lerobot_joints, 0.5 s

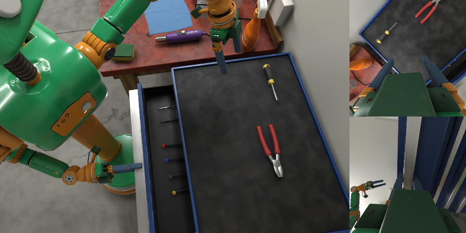R joints -34 7 -14 107 -62 33 145, 310 9 64, 72 69 0, 0 0 -100, 24. L joints -8 111 24 84 106 -87 7, 376 410 273, 35 5 -94, 10 -100 -1, 80. Torso joints 833. Camera 514 -20 855, -26 29 -92, 80 61 -3
{"right_j1.pos": -34.2, "right_j2.pos": 7.1, "right_j3.pos": -13.8, "right_j4.pos": 106.9, "right_j5.pos": -61.7, "right_j6.pos": 33.0, "right_j7.pos": 145.2, "right_grip.pos": 29, "left_j1.pos": -7.7, "left_j2.pos": 110.9, "left_j3.pos": 24.0, "left_j4.pos": 83.6, "left_j5.pos": 106.1, "left_j6.pos": -86.6, "left_j7.pos": 7.5, "left_grip.pos": 100, "t1.pos": 833.2}

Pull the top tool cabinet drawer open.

{"right_j1.pos": -54.7, "right_j2.pos": 12.1, "right_j3.pos": 4.6, "right_j4.pos": 108.5, "right_j5.pos": -46.7, "right_j6.pos": 54.9, "right_j7.pos": 133.6, "right_grip.pos": 0, "left_j1.pos": 2.1, "left_j2.pos": 80.2, "left_j3.pos": 23.2, "left_j4.pos": 84.1, "left_j5.pos": 75.5, "left_j6.pos": -75.6, "left_j7.pos": 0.1, "left_grip.pos": 100, "t1.pos": 833.3}
